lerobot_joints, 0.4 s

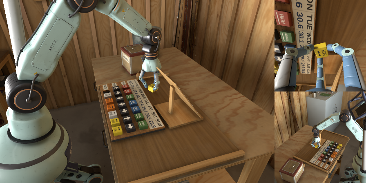R joints -17 25 95 -7 51 43, 480 140 98, 1 -5 -100, 93 -37 3, 40, tips 0 -28 147, 25 14 146, -24 14 147. Torso joints 211. Base. Camera 200 -645 586, 21 82 -53, 96 -27 -4
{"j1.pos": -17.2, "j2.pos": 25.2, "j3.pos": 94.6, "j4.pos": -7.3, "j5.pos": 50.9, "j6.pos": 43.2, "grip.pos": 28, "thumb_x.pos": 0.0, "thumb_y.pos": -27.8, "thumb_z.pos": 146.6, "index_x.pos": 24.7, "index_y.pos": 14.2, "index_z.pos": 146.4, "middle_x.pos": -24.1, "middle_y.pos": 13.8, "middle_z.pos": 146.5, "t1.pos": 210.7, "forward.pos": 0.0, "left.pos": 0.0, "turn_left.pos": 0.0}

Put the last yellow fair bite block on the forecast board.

{"j1.pos": -21.0, "j2.pos": 20.4, "j3.pos": 102.6, "j4.pos": -6.9, "j5.pos": 47.8, "j6.pos": 13.0, "grip.pos": 18, "thumb_x.pos": 0.0, "thumb_y.pos": -25.4, "thumb_z.pos": 146.2, "index_x.pos": 19.9, "index_y.pos": 11.5, "index_z.pos": 144.8, "middle_x.pos": -19.8, "middle_y.pos": 11.3, "middle_z.pos": 145.0, "t1.pos": 210.7, "forward.pos": -0.2, "left.pos": 0.0, "turn_left.pos": 0.0}
